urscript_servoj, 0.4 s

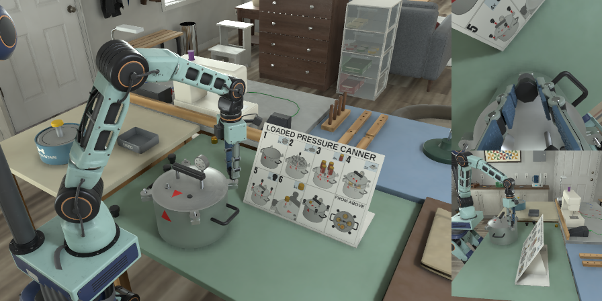R joints 47 22 31 103 -13 59 -158, 460 -180 966, 0 0 -100, -55 -83 0, 34. Torso joints 299. Base. Camera -410 -775 1692, 69 49 -53, 56 -83 -4
servoj([0.8259, 0.3789, 0.5334, 1.7891, -0.2208, 1.0359, -2.7652])
rq_move(193)
set_torso([0.299])
set_base([0.000, 0.000, 0.0000])

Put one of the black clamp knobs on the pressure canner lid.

servoj([0.8206, 0.3934, 0.5282, 1.8010, -0.2304, 1.0116, -2.7577])
rq_move(211)
set_base([0.000, 0.000, 0.0001])
